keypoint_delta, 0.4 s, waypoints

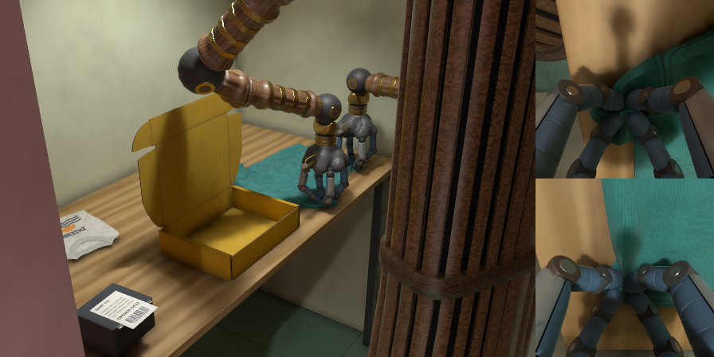R 279 814 1797, 0 100 0, -18 0 98, 11, tips 0 -18 173, 11 0 169, 2 13 170, -13 -1 170. L 156 815 1549, 0 100 0, -98 0 -18, 14, tips 0 18 173, 15 1 171, 0 -15 172, -16 0 172. Base. Camera 829, 0 43 90, 100 1 0

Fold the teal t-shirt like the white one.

R500503500503500483497500516t500493504i512500507m499510506r490501507 L501504500482499497516499503t500508505i509499505m500490505r491500505
